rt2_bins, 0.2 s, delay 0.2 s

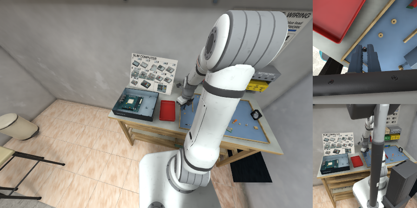R 427 -100 954, 0 0 -100, 45 -89 0, 8. Base. Camera 0 141 1536, 64 -8 -76, -12 -99 0

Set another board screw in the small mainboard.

0 139 164 128 126 129 160 255 128 128 128
